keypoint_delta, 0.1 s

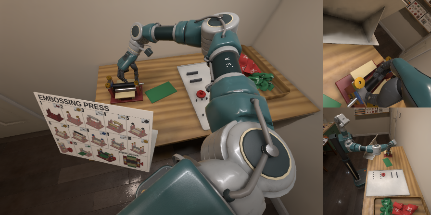R -170 460 475, 0 100 -1, -85 0 -52, 39, tips 21 19 125, 24 73 126, 6 73 126, -10 40 66, -22 39 59. Base. Head -36 58. Camera 1380, 0 85 53, 100 0 0

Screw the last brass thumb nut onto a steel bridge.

R492500511495500499503500503t492504499i500500500m500500500l500500500 B500500501
